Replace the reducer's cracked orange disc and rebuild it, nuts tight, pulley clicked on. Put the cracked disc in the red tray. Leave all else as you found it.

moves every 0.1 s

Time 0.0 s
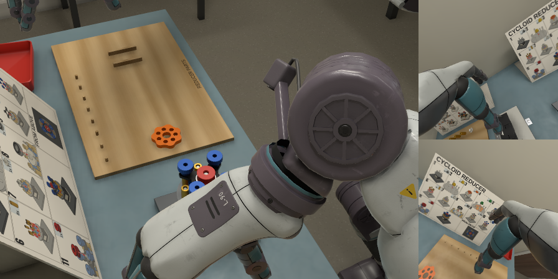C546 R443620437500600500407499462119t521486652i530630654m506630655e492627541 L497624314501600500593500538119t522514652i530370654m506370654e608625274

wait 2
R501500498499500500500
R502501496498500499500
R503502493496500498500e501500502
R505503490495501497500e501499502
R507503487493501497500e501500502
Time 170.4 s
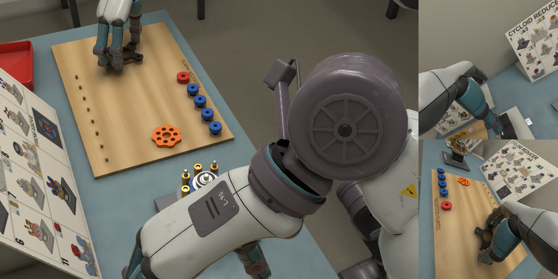C546 R454677488500600498464499407084t521506653i534610655m508610655e540612593 L497624314501600500593500538119t522514652i530370654m506370654e609624274

Rt500492500i499508500m501508500
Rt500495500i499505500m501505500
hold
hold
Ri500499500
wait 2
R500494500
R500487500
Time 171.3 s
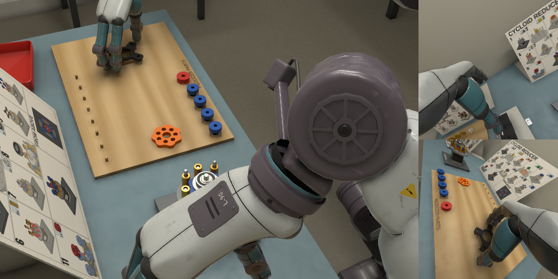C546 R454676489500600499464499407097t521499653i534616655m509617655e541612593 L497624314501600500593499538119t522514652i530370654m506370654e609624274

R500478500
R500474500
R500476499
R500482499
R500490500
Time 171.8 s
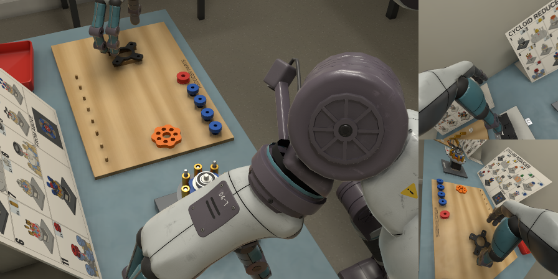C546 R454664488500600498464498407097t521499653i534616655m509617655e541611593 L497624314501600500593500538119t522514652i530370654m506370654e609624274

hold
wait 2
Ri499501500m500498500
Rt501497500i497505500m499483497
Rt501492500i493509500m498453477
Rt500489499i492511499m499446455
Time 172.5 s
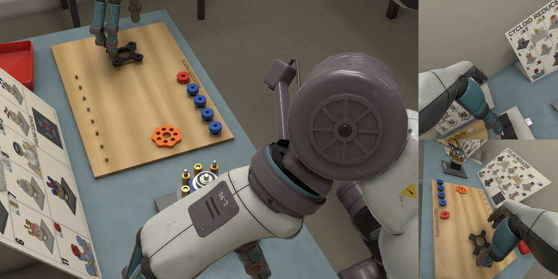C546 R454664489500600499464499407092t521496653i530622655m508594649e541611593 L497624314501600500593500538119t522514652i530370654m506370654e609624274

Rt500491499i492508498m500463449
Rt500495499m501484467
Ri497501499m501495487
Rm501498492
hold
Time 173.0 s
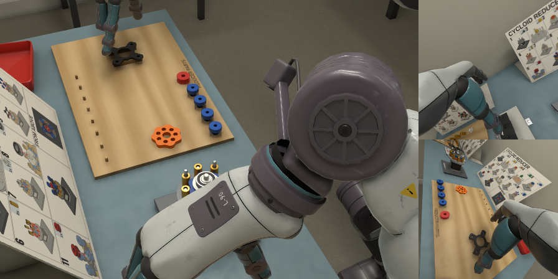C546 R454664489500600499464499407084t521487652i522628653m508555598e541611593 L497624314501600500593500538119t522514652i530370654m506370654e609624274

R500500498t500503501i500498501m500500496
R502499494t500506501i500496500
R504498489500499500500t500509501i500493500
R506497485t500510500i500491500
R508497481500499500500t500510500i500490500
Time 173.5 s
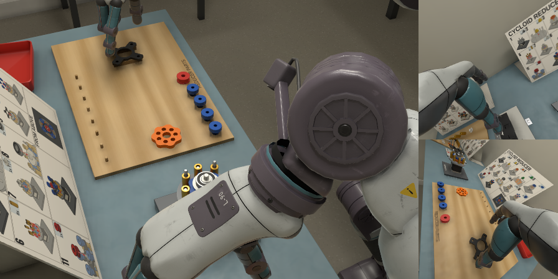C546 R455663485500600499464499407069t522496653i522617655m508554593e539610592 L497624314501600500593499538119t522514652i530370654m506370654e609624274

R510496477499498500500t500511500i500490500
R511495473t500511500i500490499
R512495470499498500500t500510499i500490494
R513495468500498501500t500510493i501490488
R513494468499497501500t501511485i502490484e485492490 Le500501500
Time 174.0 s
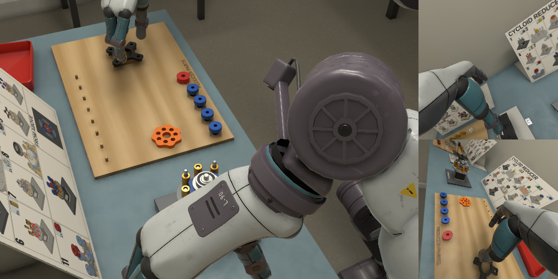C546 R461661470499600498467498406043t522513651i522599648m508554593e533609588 L497624314501600500593499538119t522514652i530370654m506370654e609624274

R513494468t502510483i502491487
R513494468499498500500t502506487i502491493
R513495468499498500500t501506494i501491498
R513494468499497500500t500508498i501490500
R513495469t500510499i501495500
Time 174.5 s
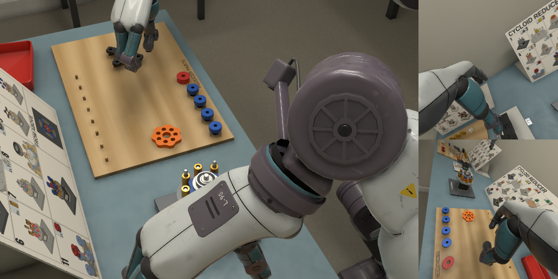C546 R467658455499600497471497404024t524525634i525585635m508554593e524605582 L497624314501600500593499538119t522514652i530370654m506370654e609624274

R513495469499498500500i501495500e483491484
R513495468499498500500t500506500i500496500e482490484
R513494468499498500500t500506500i500496500e481491482
R513495468499497500500t500498500i500497499e481492481
R513494468t500497500i500499500
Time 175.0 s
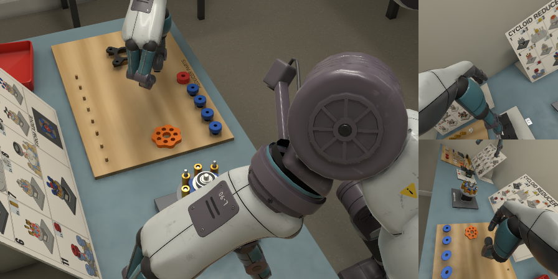C546 R475655437499600496475496403009t524537633i526578635m508554593e514600573 L497624314501600500593500538119t522514652i530370654m506370654e609624274

R513495468499498501500t500500499
R513494468499498501500t500504500
R513495469499497500500t500505500e482492478
R513495469t500501500i500497499e483488478
R513495468499498500500t501503498i501495497m500500496
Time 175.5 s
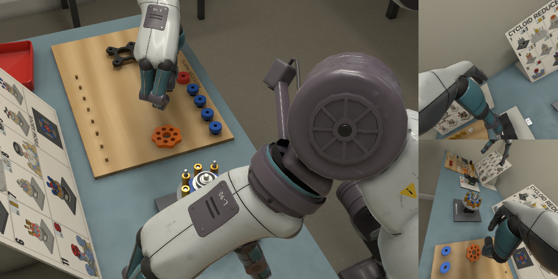C546 R482653420499600495479495402007t524538633i526577636m508554593e505596561 L497624314501600500593499538119t522514652i530370654m506370654e609625274

R513495468499498500500t500501500i500501500m500500501
R513497468499497500500i500502501m500500501
R513499468
R513500468499498501500e484492471
R513500468498498501500e486490472
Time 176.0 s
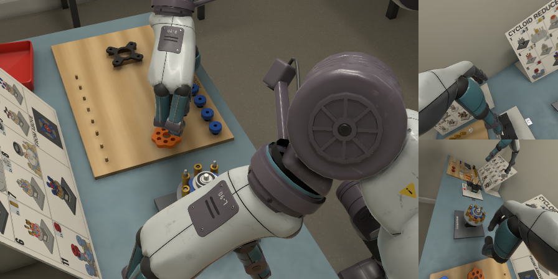C546 R488651405499600494482494402006t524539633i527577635m509554593e495592546 L497624314501600500593499538119t522514652i530370654m506370654e609625274

R513501468498497500500
R513502468
R512502469499498500500
R511502472499498501500
R510502476499498501500e491497476
